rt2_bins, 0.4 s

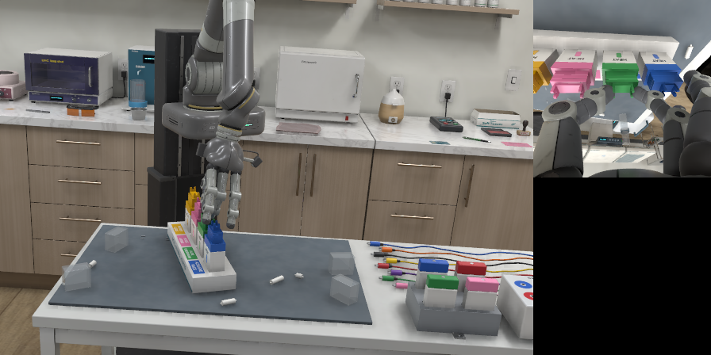R 531 -222 167, 4 -26 -96, 97 -21 10, 26, tips 0 -23 174, 30 95 176, 0 26 179, -30 95 176. Base. Camera 1775 -869 697, -80 52 -30, 53 85 6

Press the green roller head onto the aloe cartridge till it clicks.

0 128 128 123 128 128 128 237 128 129 128 128 127 128 128 128 128 128 128 128 128 128 128
